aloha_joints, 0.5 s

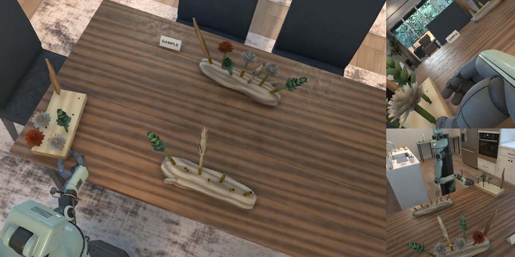R joints -75 -21 135 -39 -43 117, 268 428 72, 5 97 -24, 100 -5 0, 30, tips 20 31 148, 31 81 150, 8 81 150, -13 48 79. Torso joints 439. Camera 146 -364 1746, 35 31 -89, 78 -62 9
[-1.314, -0.374, 2.362, -0.677, -0.754, 2.044, 0.26, 0.020, 0.031, 0.148, 0.031, 0.081, 0.150, 0.008, 0.081, 0.150, -0.013, 0.048, 0.079, 0.439]

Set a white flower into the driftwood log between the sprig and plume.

[-1.355, -0.229, 2.262, -0.694, -0.813, 2.043, 0.26, 0.020, 0.031, 0.148, 0.030, 0.080, 0.149, 0.008, 0.081, 0.150, -0.013, 0.048, 0.079, 0.439]
